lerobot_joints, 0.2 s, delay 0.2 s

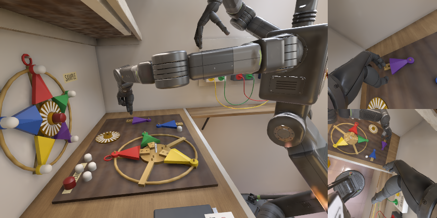R joints 125 -10 -70 76 -72 104 -119, 271 155 1271, -33 -24 -91, 78 48 -40, 96, tips 15 -12 123, 21 106 124, 4 106 125, -13 107 122, -28 104 102. L joints 82 61 -87 70 101 -50 -21, 578 413 949, -1 -1 -100, -90 43 1, 32, tips 15 -23 124, 23 -70 125, 6 -70 125, -10 -40 66, -21 -39 60. Torso joints 323. Base. Camera -117 823 1211, 69 -65 -31, -69 -72 -4
{"right_j1.pos": 124.9, "right_j2.pos": -9.8, "right_j3.pos": -70.0, "right_j4.pos": 76.2, "right_j5.pos": -72.3, "right_j6.pos": 103.9, "right_j7.pos": -119.3, "right_grip.pos": 100, "right_thumb_x.pos": 15.0, "right_thumb_y.pos": -12.0, "right_thumb_z.pos": 123.1, "right_index_x.pos": 21.1, "right_index_y.pos": 105.6, "right_index_z.pos": 124.2, "right_middle_x.pos": 4.0, "right_middle_y.pos": 106.3, "right_middle_z.pos": 125.3, "right_ring_x.pos": -12.5, "right_ring_y.pos": 106.7, "right_ring_z.pos": 121.6, "right_little_x.pos": -28.1, "right_little_y.pos": 104.4, "right_little_z.pos": 102.2, "left_j1.pos": 82.4, "left_j2.pos": 60.8, "left_j3.pos": -86.7, "left_j4.pos": 70.1, "left_j5.pos": 100.5, "left_j6.pos": -49.9, "left_j7.pos": -21.2, "left_grip.pos": 33, "left_thumb_x.pos": 14.8, "left_thumb_y.pos": -23.1, "left_thumb_z.pos": 123.9, "left_index_x.pos": 23.5, "left_index_y.pos": -70.0, "left_index_z.pos": 125.2, "left_middle_x.pos": 6.4, "left_middle_y.pos": -70.0, "left_middle_z.pos": 124.9, "left_ring_x.pos": -9.9, "left_ring_y.pos": -40.2, "left_ring_z.pos": 65.7, "left_little_x.pos": -21.1, "left_little_y.pos": -38.8, "left_little_z.pos": 59.6, "t1.pos": 322.7, "forward.pos": 0.0, "left.pos": 0.0, "turn_left.pos": 0.0}

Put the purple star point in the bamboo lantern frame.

{"right_j1.pos": 125.0, "right_j2.pos": -9.9, "right_j3.pos": -70.0, "right_j4.pos": 76.1, "right_j5.pos": -72.2, "right_j6.pos": 103.9, "right_j7.pos": -119.2, "right_grip.pos": 100, "right_thumb_x.pos": 14.9, "right_thumb_y.pos": -12.0, "right_thumb_z.pos": 123.1, "right_index_x.pos": 21.1, "right_index_y.pos": 105.6, "right_index_z.pos": 124.3, "right_middle_x.pos": 3.9, "right_middle_y.pos": 106.3, "right_middle_z.pos": 125.3, "right_ring_x.pos": -12.6, "right_ring_y.pos": 106.7, "right_ring_z.pos": 121.6, "right_little_x.pos": -28.2, "right_little_y.pos": 104.3, "right_little_z.pos": 102.2, "left_j1.pos": 79.1, "left_j2.pos": 47.5, "left_j3.pos": -80.3, "left_j4.pos": 46.4, "left_j5.pos": 111.8, "left_j6.pos": -59.2, "left_j7.pos": -51.1, "left_grip.pos": 33, "left_thumb_x.pos": 14.9, "left_thumb_y.pos": -22.9, "left_thumb_z.pos": 123.9, "left_index_x.pos": 23.5, "left_index_y.pos": -70.1, "left_index_z.pos": 125.2, "left_middle_x.pos": 6.3, "left_middle_y.pos": -69.3, "left_middle_z.pos": 124.8, "left_ring_x.pos": -9.9, "left_ring_y.pos": -40.2, "left_ring_z.pos": 65.3, "left_little_x.pos": -21.6, "left_little_y.pos": -38.6, "left_little_z.pos": 59.6, "t1.pos": 322.7, "forward.pos": 0.1, "left.pos": 0.1, "turn_left.pos": 0.0}
